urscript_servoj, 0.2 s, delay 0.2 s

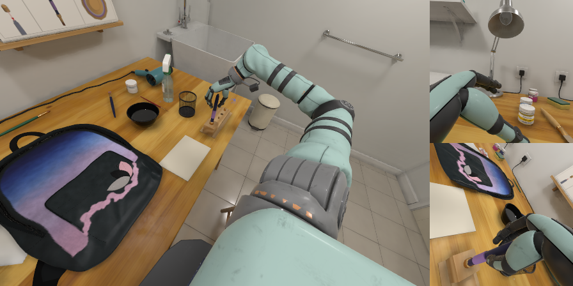R joints -22 83 38 95 139 -84 -27, 389 -522 159, 0 0 -100, 74 67 -1, 18, tips 13 24 104, 20 55 106, 5 55 105. L joints -48 52 25 125 47 16 58, 341 449 119, 74 -52 -43, -67 -62 -41, 81, tips 13 10 103, 18 -89 104, 3 -89 105. Torso joints 169. Base. Head -55 43. Camera 151 -69 530, 26 -60 -76, -80 -57 18
servoj([-0.3767, 1.4424, 0.6712, 1.6576, 2.4250, -1.4715, -0.4645]) # right
rq_move(197) # right
set_thumb([0.013, 0.024, 0.104]) # right
set_index([0.020, 0.055, 0.106]) # right
set_middle([0.005, 0.055, 0.105]) # right
servoj([-0.8364, 0.9087, 0.4364, 2.1784, 0.8120, 0.2771, 1.0085]) # left
rq_move(0) # left
set_thumb([0.013, 0.010, 0.103]) # left
set_index([0.018, -0.089, 0.104]) # left
set_middle([0.003, -0.089, 0.105]) # left
set_torso([0.169])
set_base([0.000, 0.000, 0.0000])
set_head([-0.9606, 0.7487])

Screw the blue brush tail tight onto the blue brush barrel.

servoj([-0.1562, 1.5472, 0.4252, 1.4610, 2.7453, -1.7806, -0.8114]) # right
set_middle([0.006, 0.055, 0.105]) # right
servoj([-0.8436, 0.9078, 0.4433, 2.1839, 0.8125, 0.2797, 1.0100]) # left
set_torso([0.168])
set_base([0.000, 0.000, -0.0001])
set_head([-0.9593, 0.7485])
